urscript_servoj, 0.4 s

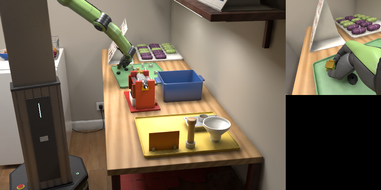R joints -35 49 39 44 107, 176 -594 31, 45 43 -78, 69 -73 0, 11, tips 15 29 124, 15 66 125, 6 44 72, -10 40 63. Torso joints 907. Base. Camera -1900 54 763, 85 -34 -40, -37 -93 -1
servoj([-0.6029, 0.8628, 0.6773, 0.7691, 1.8594])
rq_move(227)
set_thumb([0.015, 0.029, 0.124])
set_index([0.015, 0.066, 0.125])
set_middle([0.006, 0.044, 0.072])
set_ring([-0.010, 0.040, 0.063])
set_torso([0.907])
set_base([0.000, 0.000, 0.0000])

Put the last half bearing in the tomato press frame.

servoj([-0.6787, 0.9411, 0.7170, 0.8560, 1.9456])
rq_move(255)
set_thumb([0.017, 0.047, 0.118])
set_index([0.018, 0.048, 0.119])
set_middle([0.006, 0.044, 0.067])
set_ring([-0.010, 0.040, 0.058])
